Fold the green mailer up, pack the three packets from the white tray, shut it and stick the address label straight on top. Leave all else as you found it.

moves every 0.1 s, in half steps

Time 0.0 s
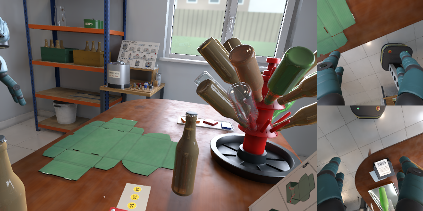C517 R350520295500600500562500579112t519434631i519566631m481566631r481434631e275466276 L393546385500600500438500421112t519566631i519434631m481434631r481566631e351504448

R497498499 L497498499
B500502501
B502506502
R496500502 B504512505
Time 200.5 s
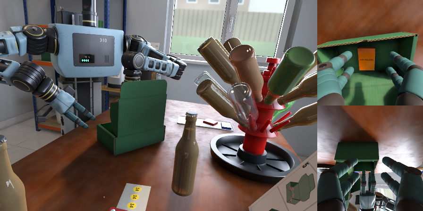C517 R440568425556570545437500578047t519469631i519531631m481531631r481469631e336519420 L478571453500600499586500551070t518543631i519457631m481457631r481543631e523528514

L572474634503510501500
L591486631503514501500
L607492623503512501500
L617496613
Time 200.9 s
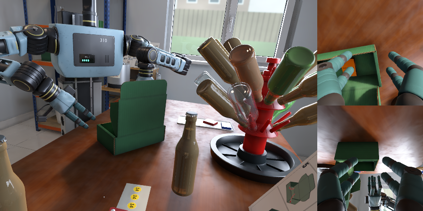C517 R440568425556570545437500578047t519469631i519531631m481531631r481469631e336519420 L491567474500600499589501546070t518543631i519457631m481457631r481543631e533525537

L629500597502500499500
L638502584502492499500
L646506568502484499500
L652508558502478499500
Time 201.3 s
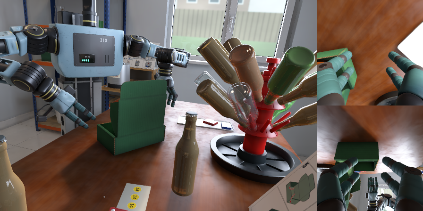C517 R440568425555570545437500578047t519469631i519531631m481531631r481469631e336520420 L513568488499600499588501548070t518543631i519457631m481457631r481543631e533518561

L655508550502474499500
L656508549501472497500
L656508548501472497500
L656508548501472497500
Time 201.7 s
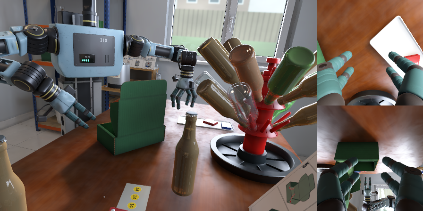C517 R440568425555570545437500578047t519469631i519531631m481531631r481469631e336520420 L538569495499600500580501560070t518543631i519457631m481457631r481543631e531514572

L656508548501472497500
L655510546501474497500
L645510544501474497500
L629508539501478497500
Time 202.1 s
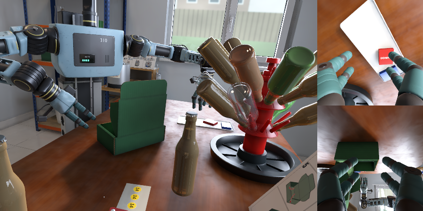C517 R440568425555570545437500578047t519469631i519531631m481531631r481469631e336520420 L563571502499600500570501571070t518543631i519457631m481457631r481543631e531514572

L589504528501484497500
hold
hold
hold
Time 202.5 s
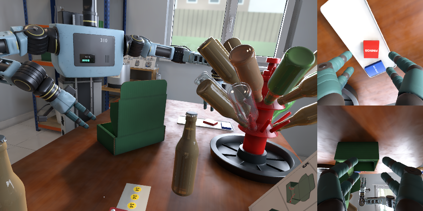C517 R440568426555570545437500578047t519469631i519531631m481531631r481469631e336520420 L574571506499600500565500576070t518543631i519457631m481457631r481543631e532515569

L498500501
hold
L500518500t500498500i500503500m500503500r500497500
L500548500t500494500i500508500m500509500r500492500e503504492
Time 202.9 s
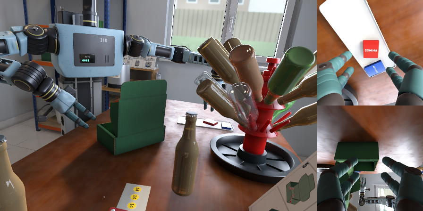C517 R440568425555570545437500578047t519469631i519531631m481531631r481469631e336520420 L574572505500600500565500576069t518543631i519457631m481457631r481543631e532515569

L501574502t500498500i500502500m500503500r500498500
L503586501t500494500i500508500m500508500r500493500
L501582502t500499500i500500499m500499500r500500499
L498572501i500499500m500499500r500500499
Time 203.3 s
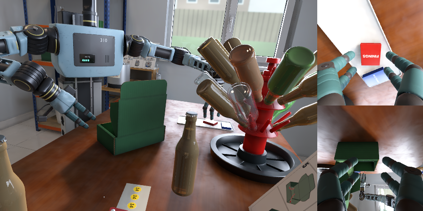C517 R440568425555570545437500578047t519469631i519531631m481531631r481469631e336519420 L575584505500600500565500576058t518537631i519464631m481464631r481537631e532517568

L498552501i500498500r500502500
hold
L498512501
hold
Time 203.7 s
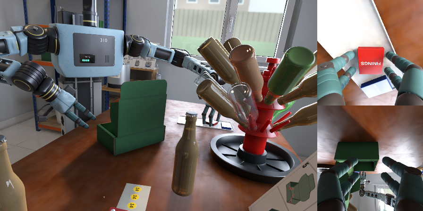C517 R440568426555570545437500578047t519469631i519531631m481531631r481469631e336519420 L575591505500600500565500576060t518538631i519462631m481462631r481539631e532519567

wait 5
L498496501
hold
hold
hold
hold
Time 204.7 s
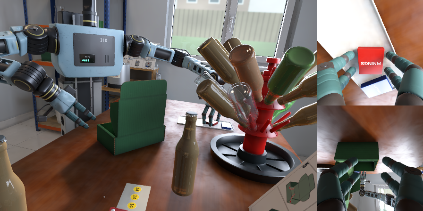C517 R440568425555570545437500578047t519469631i519531631m481531631r481469631e336519420 L575591505500600500565500576060t518538631i519462631m481462631r481539631e532519567

Lt500495500i500505500m500505500r500495500
hold
Lt500495500i500505500m500505500r500495500
Lt500495500i500505500m500505500r500495500
Lt500495500i500505500m500505500r500495500
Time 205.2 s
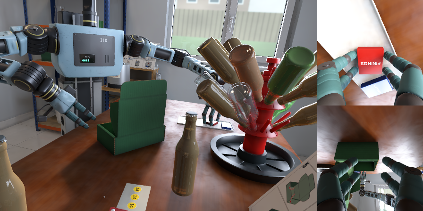C517 R440568425555570545437500578047t519469631i519531631m481531631r481469631e336519420 L575591505500600500565500576050t518533631i519466631m481466631r481534631e532519567

Lt500495500i500505500m500505500r500495500
Lt500501500i500501500m500501500r500495500
Lt500498499i500504499m500504499
Lt500494499i500510498m500510498r500491498
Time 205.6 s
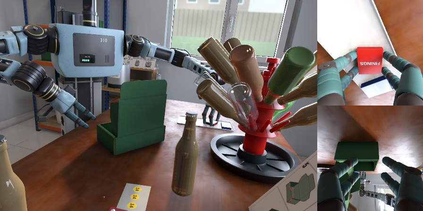C517 R440568425555570545437500578047t519469631i519531631m481531631r481469631e336519420 L575591505500600500565500576047t518531631i519468631m481468631r481531631e532519567

Lt500490498i500515497m500515497r500487497
hold
hold
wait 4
L496448500
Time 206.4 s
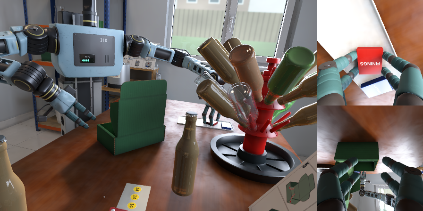C517 R440568425555570545437500578047t519469631i519531631m481531631r481469631e336519420 L575591505500600500565500576044t518530631i519469631m481470631r481530631e532519567

L485402497500502500500
L451384487500508500500
L412398478500514500500
L378430469500520500500
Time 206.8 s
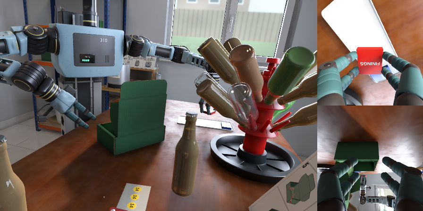C517 R440568426555570545437500578047t519469631i519531631m481531631r481469631e336519420 L567574503501600500568500573044t518530631i519469631m481470631r481530631e531515571

L358454461500524500500
L345472459501526502500
L341478459501528502500
L341480459501528502500
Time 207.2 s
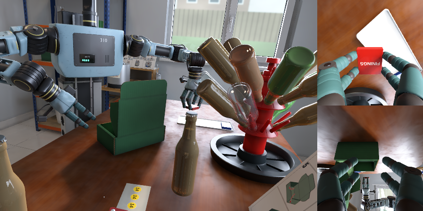C517 R440568425555570545437500578047t519469631i519531631m481531631r481469631e336520420 L543569496501600500578499562044t518530631i519469631m481470631r481530631e531513572

L341480459499528503500
L341480459499528503500
L343480458499526503500e516522431
L344480452501524502500e518526409
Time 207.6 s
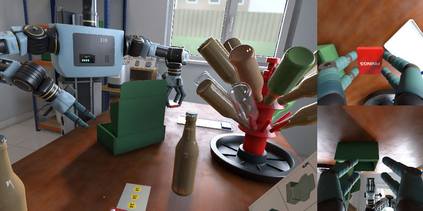C517 R440568425555570545437500578047t519469631i519531631m481531631r481469631e336520420 L517566489501600500586499550044t518530631i519469631m481470631r481530631e533516566

L347480444501520502500
L355482429
L364484413499502503500
L377486397499494503500
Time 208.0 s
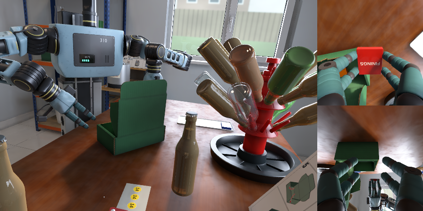C517 R440568425555570545437500578047t519469631i519531631m481531631r481469631e336520420 L495563477501600500589499545044t518530631i519469631m481470631r481530631e534522545

L386488388499488503500
L403492375498488501500
L424498366498488501500
L458506364
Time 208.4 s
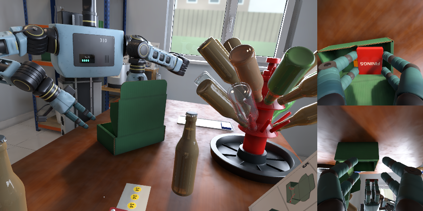C517 R440568425555570545437500578047t519469631i519531631m481531631r481469631e336520420 L480562457500600501586499551044t518530631i519469631m481470631r481530631e527524518

L489516375
L504538412
L507560453
L505578484
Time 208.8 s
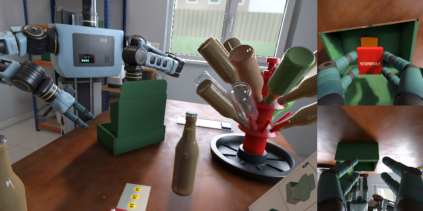C517 R440568425555570545437500578047t519469631i519531631m481531631r481469631e336520420 L479569443500600501586499552044t518530631i519469631m481470631r481530631e519525507

L504584495
L504582500
L503576501
L501564502
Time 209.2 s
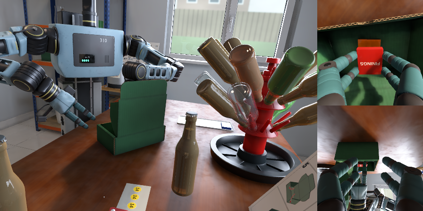C517 R440568425555570545437500578047t519469631i519531631m481531631r481469631e336520420 L480582442500600500586500552044t518530631i519469631m481470631r481530631e518530508

L501550502
L499532503
hold
hold
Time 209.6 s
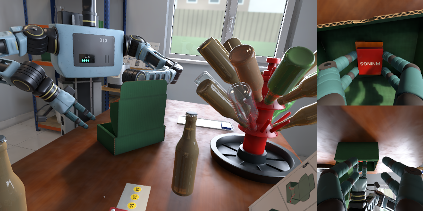C517 R440568425555570545437500578047t519469631i519531631m481531631r481469631e336520420 L480588442500600500586500552044t518530631i519469631m481470631r481530631e518533509

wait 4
L502500504
hold
L502500504
hold
hold
Lt500496500i500507499m500507499r500494499
Lt500501500i500501500m500501500r500501500
Lt500502500i500498500m500498500r500502500
Lt500504500i500496500m500496500r500504500
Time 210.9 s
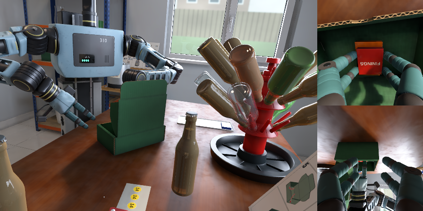C517 R440568425555570545437500578047t519469631i519531631m481531631r481469631e336520420 L480588442500600500586500552048t518532631i519467631m481468631r481532631e518533509

Lt500510500i500490500m500490500r500510500
Lt500510500i500490500m500490500
Lt500507500i500493500m500493500r500507500
Li500497500
Lr500501500
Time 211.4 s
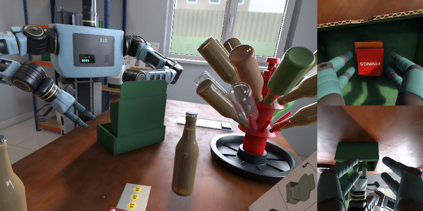C517 R440568425555570545437500578047t519469631i519531631m481531631r481469631e336520420 L480588442500600500586500552067t518541631i519458631m481459631r481541631e518533509

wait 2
L501498502
hold
L501496502
L498470505
L498422510
L492392533
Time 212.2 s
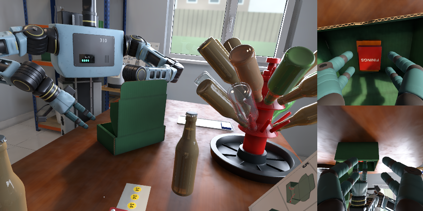C517 R440568425555570545437500578047t519469631i519531631m481531631r481469631e336520420 L480581443500600500586500552067t518541631i519458631m481459631r481541631e518531509

L488394572
L498420609500502500500
L524450634502506499500
L556472642503510501500
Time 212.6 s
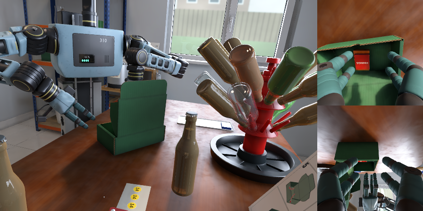C517 R440568425556570545437500578047t519469631i519531631m481531631r481469631e336520420 L481568459500600499587500550067t518541631i519458631m481459631r481541631e525527517

L581486638503514501500
L602492627503516501500
L618496614502520499500e530456662
L631498596502522499500
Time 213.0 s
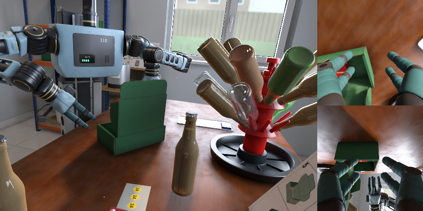C517 R440568425556570545437500578047t519469631i519531631m481531631r481469631e336520420 L497567479500600499591501542067t518541631i519458631m481459631r481541631e534523543

L643500575499526498500
L651502557499528498500
L658504540496530497500
L661506531496530497500
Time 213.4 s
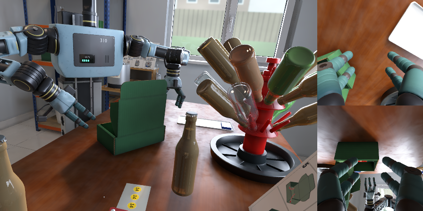C517 R440568425555570545437500578047t519469631i519531631m481531631r481469631e336520420 L522568487499600497596501527067t518541631i519458631m481459631r481541631e533516563

L662508526495532498500
L664508525495532498500
L664508525494532497500
L663506523495532496500
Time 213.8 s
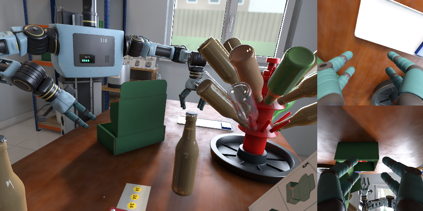C517 R440568425555570545437500578047t519469631i519531631m481531631r481469631e336520420 L548569491498600494600502509067t518541631i519458631m481459631r481541631e532514569

L661506524495532496500
L661506524495532496500
L660508523494532497500
L656508523494530497500
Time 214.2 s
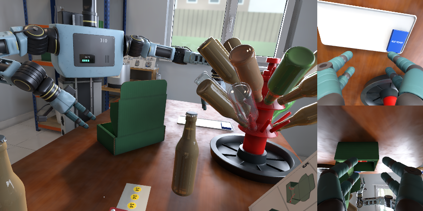C517 R440568425555570545437500578047t519469631i519531631m481531631r481469631e336520420 L574570494497600492600502491067t518541631i519458631m481459631r481541631e533516564

L646508521494528497500
L615506517495522496500
L569504511498514496500
hold
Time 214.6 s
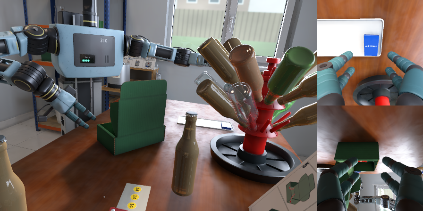C517 R440568425555570545437500578047t519469631i519531631m481531631r481469631e336520420 L592571496496599489598501479067t518541631i519458631m481459631r481541631e535517552

hold
hold
hold
L496522502503500496500t500495500i500505500m500505500r500495500
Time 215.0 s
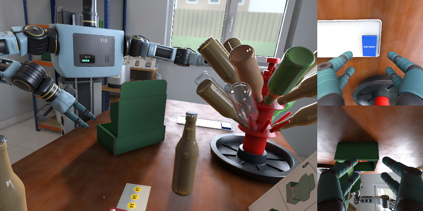C517 R440568426555570545437500578047t519469631i519531631m481531631r481469631e336520420 L593571496498599489598500479067t518541631i519458631m481459631r481541631e535517551

L496546505504500495500
L494566505506502495500t500495500i500505500m500505500r500495500
L494570505506502495500t500495500i500505500m500505500r500495500
L495566503t500497500i500504500m500504500r500496500
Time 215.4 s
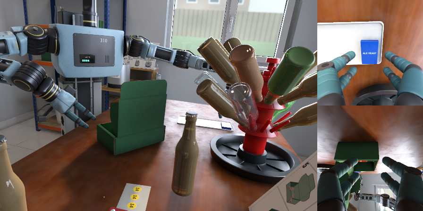C517 R440568426555570545437500578047t519469631i519531631m481531631r481469631e336520420 L592581497500600493598498478055t518535631i519464631m481465631r481536631e535520551

L495560503t500494499i500510499m500510499r500490499
L496550502t500498500i500503500m500503500r500497500
L497540504t500500501i500500501m500499500r500501500
L498524501i500497500r500503500
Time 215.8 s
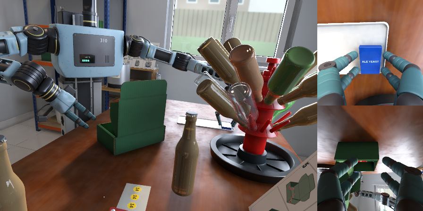C517 R440568425555570545437500578047t519469631i519531631m481531631r481469631e336520420 L592590497501600493598498478049t518533631i519468631m481468631r481532631e534523550

L498512501t500501500m500497500
Lm500499500r500501500
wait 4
L496498500
hold
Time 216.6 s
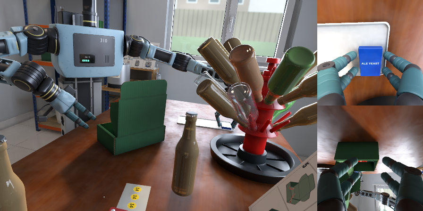C517 R440568425555570545437500578047t519469631i519531631m481531631r481469631e336520420 L592591497501600493598498478051t518533631i519466631m481467631r481533631e534523550

hold
hold
L498500501502500499500t500495500i500505500m500505500r500495500
L498500501504500500500
L497502499506500499500t500499500m500505500r500495500
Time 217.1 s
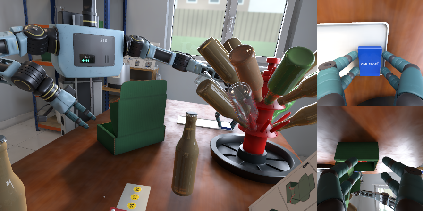C517 R440568426555570545437500578047t519469631i519531631m481531631r481469631e336520420 L592591497501600495598498478044t518530631i519470631m481470631r481530631e534523550

L497502499506500499500t500502500i500505500m500505500r500495500
Li500505500m500501500r500499500
L498502501
Lt500497500m500503500r500496500
